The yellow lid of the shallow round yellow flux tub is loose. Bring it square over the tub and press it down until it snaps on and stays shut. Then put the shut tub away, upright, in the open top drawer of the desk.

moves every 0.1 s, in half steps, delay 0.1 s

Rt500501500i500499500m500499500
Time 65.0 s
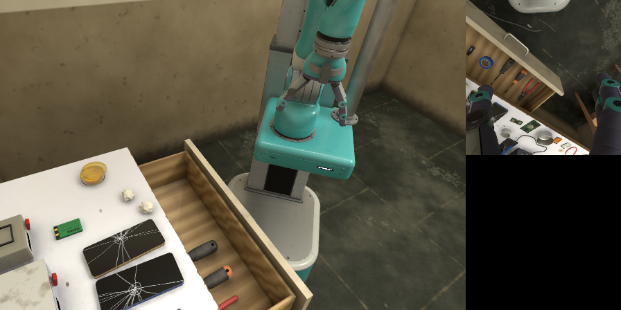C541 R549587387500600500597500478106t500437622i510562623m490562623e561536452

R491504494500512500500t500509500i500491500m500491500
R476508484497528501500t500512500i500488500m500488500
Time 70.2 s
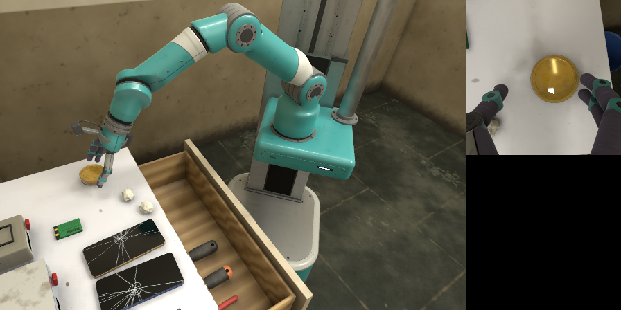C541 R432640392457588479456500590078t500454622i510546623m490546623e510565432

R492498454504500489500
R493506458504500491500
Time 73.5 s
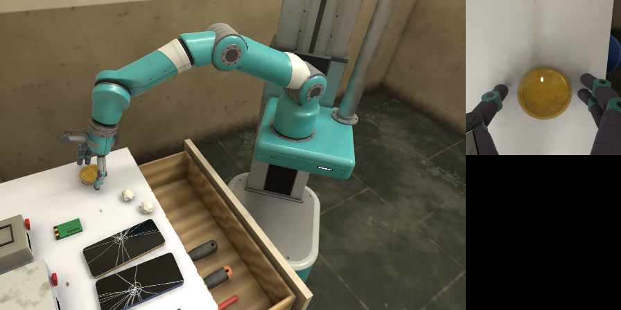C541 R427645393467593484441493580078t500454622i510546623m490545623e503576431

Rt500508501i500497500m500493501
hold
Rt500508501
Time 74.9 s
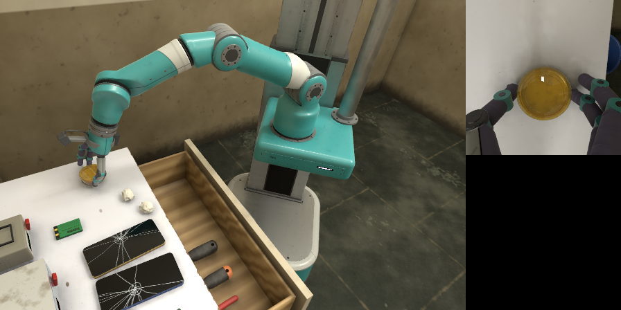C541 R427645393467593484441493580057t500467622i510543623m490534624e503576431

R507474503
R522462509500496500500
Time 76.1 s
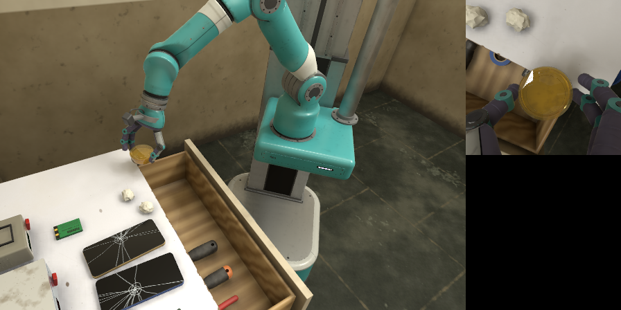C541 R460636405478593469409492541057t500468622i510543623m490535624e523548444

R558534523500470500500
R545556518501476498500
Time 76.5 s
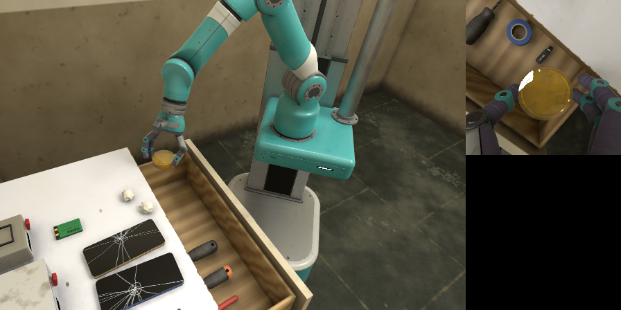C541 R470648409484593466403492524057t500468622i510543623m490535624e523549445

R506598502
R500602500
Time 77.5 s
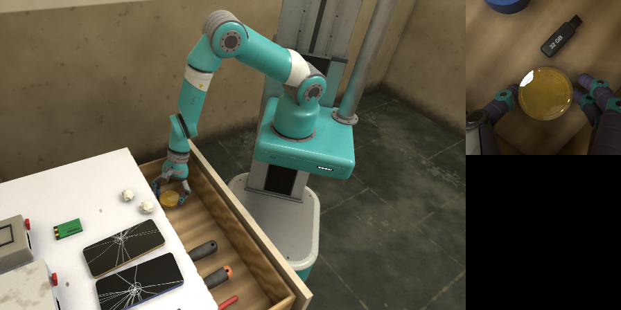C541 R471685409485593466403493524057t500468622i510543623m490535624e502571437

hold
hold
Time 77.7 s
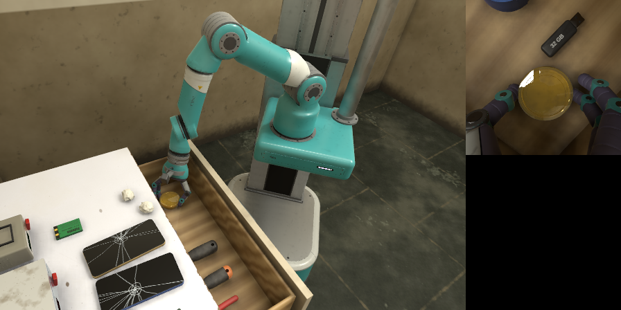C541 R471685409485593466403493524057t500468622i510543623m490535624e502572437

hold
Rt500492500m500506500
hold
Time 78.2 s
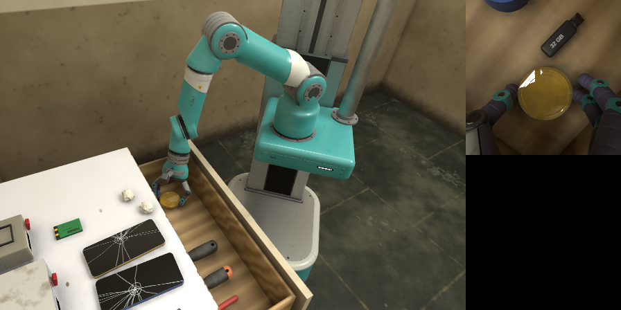C541 R471685409485593466403493524064t500463622i510543623m490539624e502571437

Rm500504499
Rt500495500m500502499
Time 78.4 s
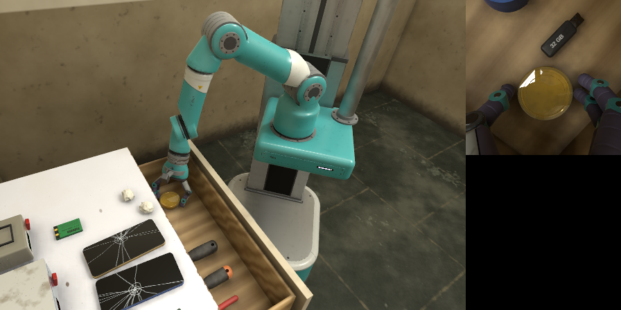C541 R471685409485593466403493524070t500459622i510543623m490542624e502571437

Rt500498500
hold
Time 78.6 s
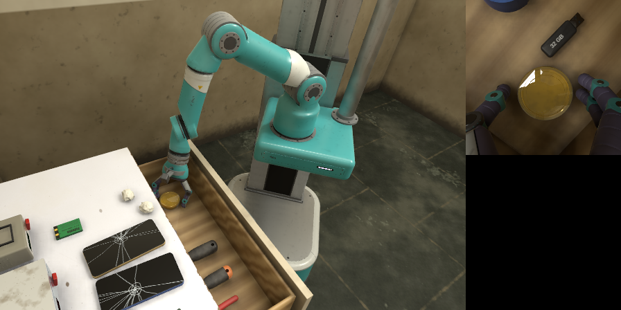C541 R471685409485593466403493524073t500456622i510543623m490543624e502571437

hold
R500488500
R500470500
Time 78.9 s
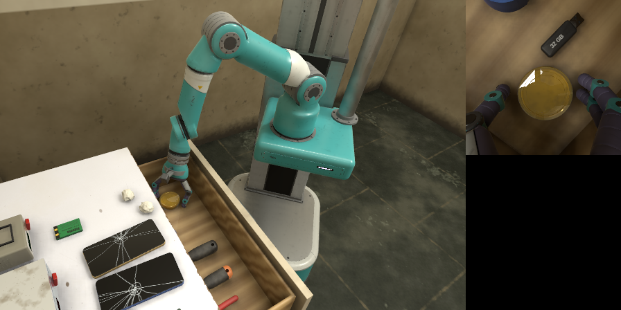C541 R471684409485593466403493524073t500456622i510543623m490543624e503571437

R500442500500498500500
R500420500
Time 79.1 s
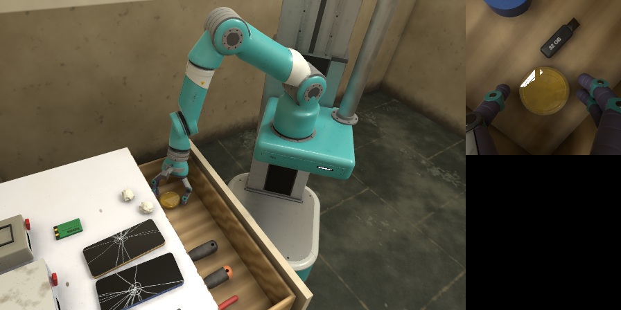C541 R471679409485593466403493523073t500456622i510543623m490543624e506566438

R500404500
R500398500
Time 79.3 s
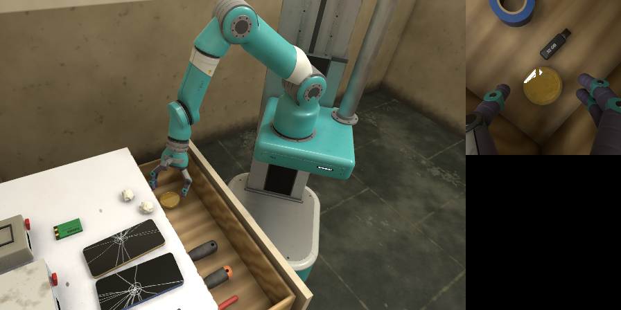C541 R471668409485593465403492523073t500456622i510543623m490543624e511559441

R500396500
R500400500
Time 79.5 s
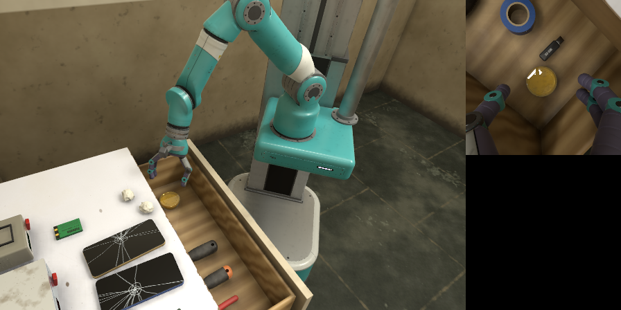C541 R471657409485593465403492523073t500456622i510543623m490543624e518553443

R500414500
R500430500
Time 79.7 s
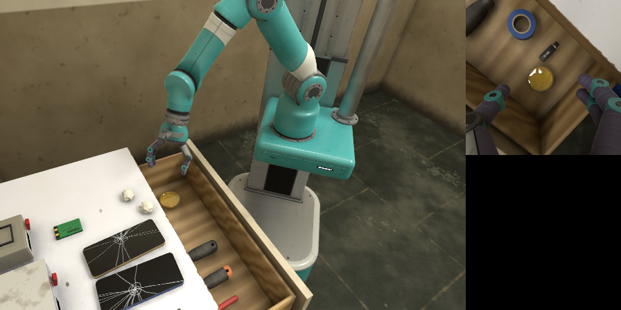C541 R471647409484593466403492523073t500456622i510543623m490543624e523548445

R500452500
R500470500
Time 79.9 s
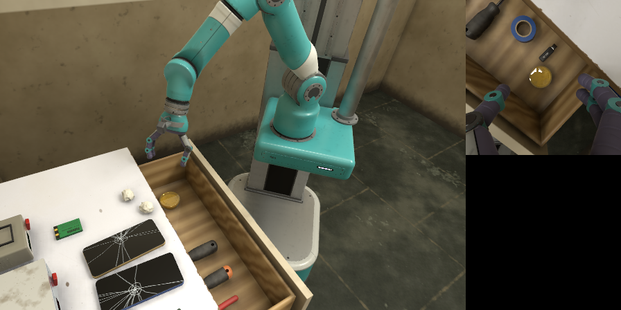C541 R471641409485593466403492523073t500456622i510543623m490543624e526546446

R500486500
hold
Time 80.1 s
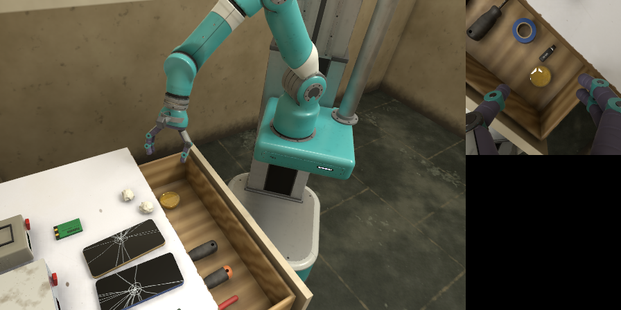C541 R471640409485593466403493523073t500456622i510543623m490543624e527545447

hold
hold
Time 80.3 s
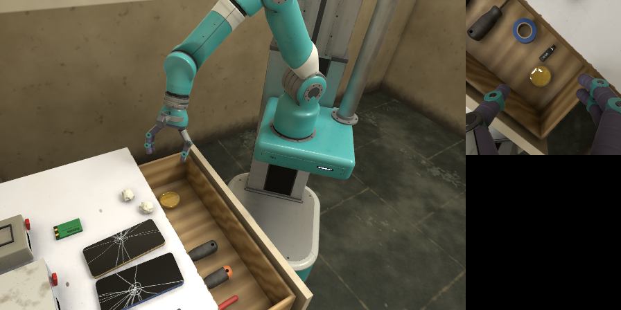C541 R471640409485593466403493523073t500456622i510543623m490543624e527545447

hold
hold
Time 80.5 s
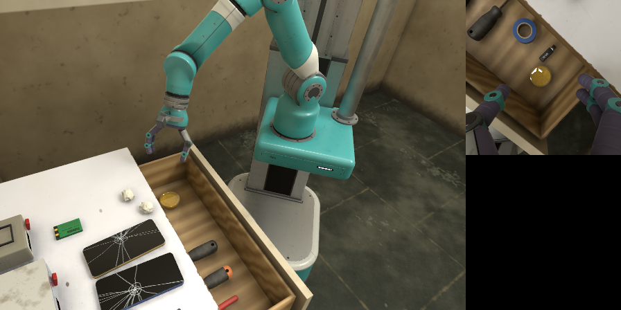C541 R471640409485593466403493523073t500456622i510543623m490543624e527545447

hold
hold
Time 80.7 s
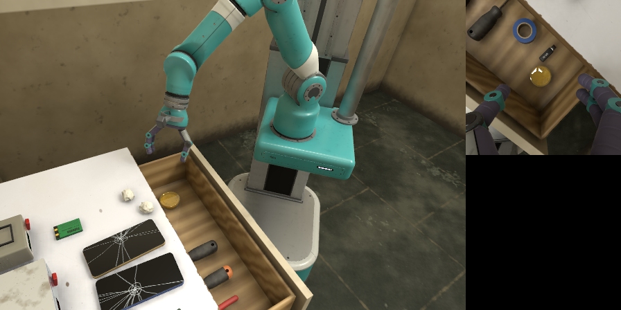C541 R471640409485593466403493523073t500456622i510543623m490543624e527545447

hold
hold
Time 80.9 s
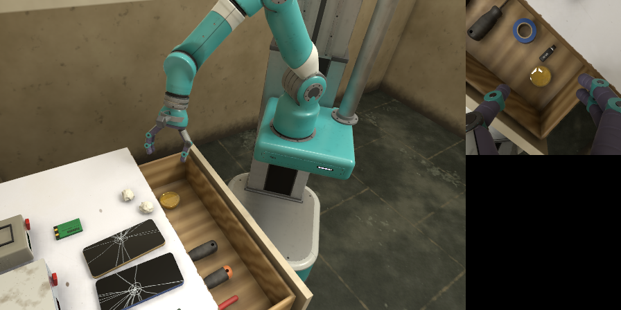C541 R471640409485593466403493523073t500456622i510543623m490543624e527545447

done
